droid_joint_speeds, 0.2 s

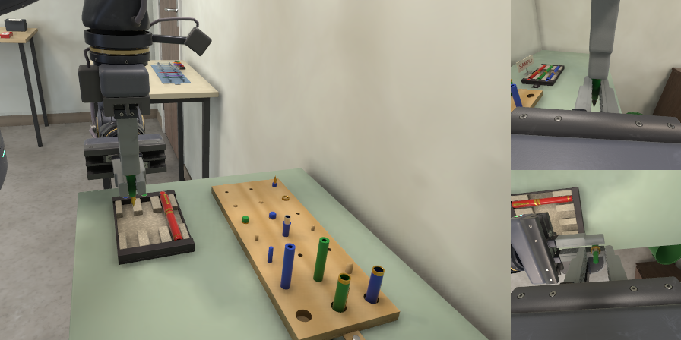R joints -12 18 -5 121 -26 47 26, 370 -195 171, 0 0 -100, -1 -100 0, 26. L joints -15 73 5 106 106 65 -1, 370 -197 135, 0 -100 0, -100 0 -1, 10. Torso joints 543. Base. Camera 347 -657 374, 35 83 -43, 93 -36 6

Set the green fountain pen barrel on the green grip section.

[-0.07, -0.26, 0.07, -0.14, 0.12, 0.41, -0.07, 0.76, 0.00, 0.00, 0.00, 0.00, 0.00, 0.00, 0.00, 1.00, 0.000, 0.000, 0.000, 0.00]
